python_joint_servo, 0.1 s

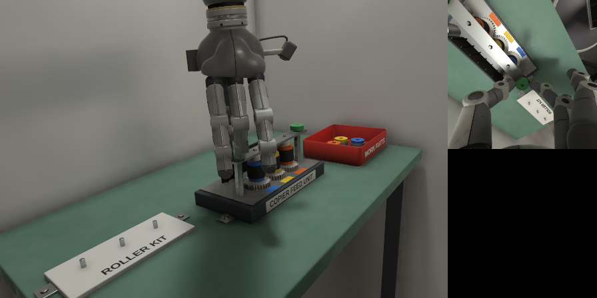R joints -52 54 -77 101 30 87 145, 601 8 122, 0 0 -100, -87 50 0, 29, tips 0 -27 176, 30 95 176, 0 25 178, -30 99 175. Torso joints 686. Camera 180 319 276, 79 -54 -30, -58 -81 -9
arm.servo_j([-0.908, 0.938, -1.343, 1.771, 0.528, 1.510, 2.527])
arm.gripper.move(0.029)
arm.move_thumb(0.000, -0.027, 0.176)
arm.move_index(0.030, 0.095, 0.176)
arm.move_middle(0.000, 0.025, 0.178)
arm.move_ring(-0.030, 0.099, 0.175)
torso.move(0.686)

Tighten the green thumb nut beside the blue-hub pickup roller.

arm.servo_j([-0.869, 0.835, -1.233, 1.770, 0.455, 1.406, 2.167])
arm.gripper.move(0.032)
arm.move_thumb(0.000, -0.029, 0.176)
arm.move_index(0.030, 0.103, 0.172)
arm.move_middle(0.000, 0.026, 0.178)
arm.move_ring(-0.030, 0.106, 0.171)
